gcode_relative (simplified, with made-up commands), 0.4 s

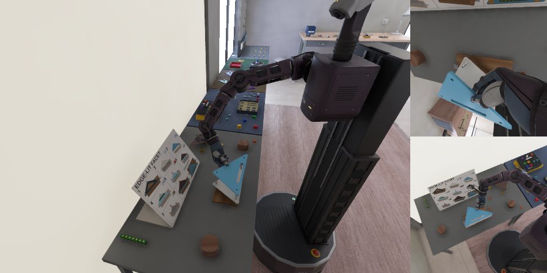R 448 93 866, -58 81 -8, 5 -6 -100, 0, tips 13 33 104, 21 45 105, 6 44 105, -8 36 47, -18 35 43. Base. Camera 513 747 1501, 3 -81 -59, -100 -1 -3

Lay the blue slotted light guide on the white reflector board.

G91 G1 X2.8 Y-0.1 Z-13.6 A3.2 B0.9 C1.1 S0.0
